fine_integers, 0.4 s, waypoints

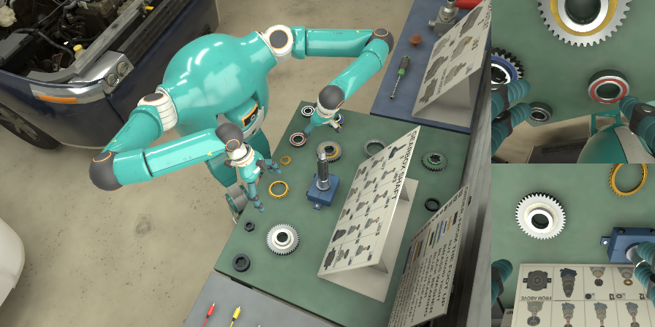R 455 -99 1006, 20 18 -96, -59 81 3, 110, tips 0 -64 147, 12 64 148, -12 64 148. L 300 209 895, -37 6 -93, 0 -100 -6, 78, tips 0 50 146, 12 -45 147, -12 -45 147. Base. Camera 984 -316 1907, -57 19 -80, 54 82 -19
45535,-9944,100582,-8924,27423,1626,11050,0,-6380,14696,1151,6380,14778,-1152,6380,14778,30039,20871,89514,-30259,-255,5790,7835,0,5018,14591,1152,-4527,14685,-1152,-4527,14686,0,0,0

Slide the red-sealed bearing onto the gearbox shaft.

48929,-12244,92861,-11999,25068,2889,11816,0,-6779,14577,1151,6722,14657,-1152,6722,14657,26152,15671,86786,-29867,-315,7158,7634,0,4732,14555,1151,-4645,14686,-1152,-4645,14686,-4,3,0
